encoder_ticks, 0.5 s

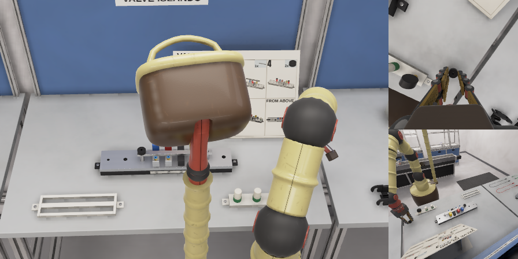R joints 26 -4 35 103 2 42 -59, 466 -210 54, 7 -2 -100, 52 -85 5, 25. Torso joints 124. Base. Camera -616 262 1386, 69 -8 -72, -10 -99 1
2348,2000,2444,3224,2066,2521,1378,25,124,0,0,2048

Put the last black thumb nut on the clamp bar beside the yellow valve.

2160,1883,2473,3307,2057,2366,882,19,124,0,0,2048
